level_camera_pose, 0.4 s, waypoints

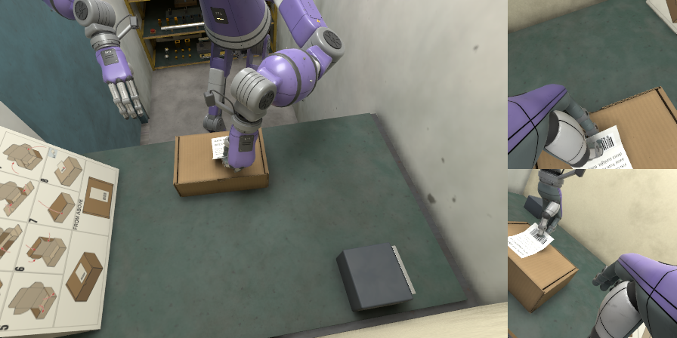R -330 521 541, 8 97 -23, 35 -24 -90, 96, tips 16 -11 123, 21 104 125, 4 104 125, -13 105 121. L -86 583 403, -38 82 43, -11 -50 86, 0, tips 15 -40 124, 21 -53 125, 3 -53 123, -12 -50 122. Base. Camera 1557, -2 85 53, 100 3 0
R417630385508597477535476410096t500500500i500500500m500500500r500500500 L478646351462582543489450586000t500500500i500500500m500500500r500500500 B500500500

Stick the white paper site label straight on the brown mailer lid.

Rt500500501i500499500 L478647351466591525488469594027t500516500i500481499m500486501r499484500
